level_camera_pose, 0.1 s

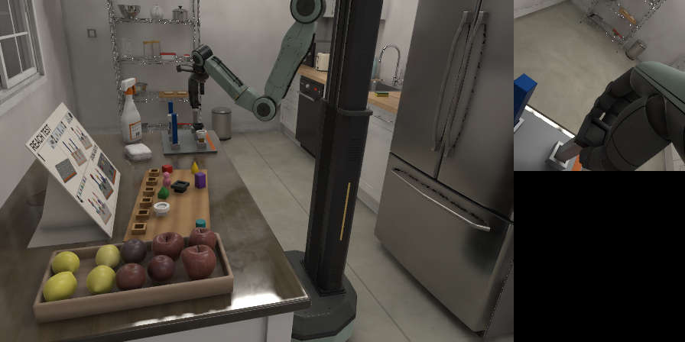R -273 390 1728, -1 100 4, -27 -4 96, 39, tips 20 25 149, 31 83 150, 8 83 150, -14 52 67. Base. Camera 1462, 2 39 92, 100 -4 0
R432597682499600504473496596039t500500500i500500500m500500500r500500500 B500500500

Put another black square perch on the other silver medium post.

R432598682499600504472496596024t501514498i499493499m500493498r500499501
